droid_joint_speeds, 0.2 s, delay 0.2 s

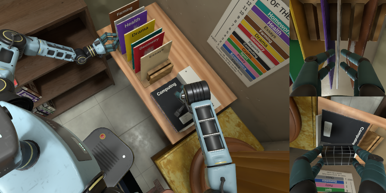R joints 107 51 -107 103 -93 74 143, 547 -208 1024, 27 0 -96, 2 100 0, 67, tips 19 -41 132, 19 42 131, -19 42 131, -19 -41 132. L joints 59 60 -107 84 -85 -47 75, 616 311 898, 95 -30 1, 30 95 -1, 12, tips 19 15 131, 19 -14 131, -19 -14 131, -19 14 131. Torso joints 724. Base. Camera 246 -188 1724, 25 18 -95, 65 -76 3

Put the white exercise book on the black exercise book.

[0.00, 0.00, 0.00, -0.01, 0.00, 0.00, -0.01, 0.53, 0.000, 0.000, 0.000, 0.000, 0.000, 0.005, 0.000, 0.000, 0.005, 0.000, 0.000, 0.000, 0.01, -0.03, 0.00, -0.04, 0.00, 0.01, 0.02, 0.99, 0.000, 0.006, 0.001, 0.000, 0.003, 0.000, 0.000, 0.009, 0.000, 0.000, -0.007, 0.000, 0.000, 0.000, 0.000, 0.00]
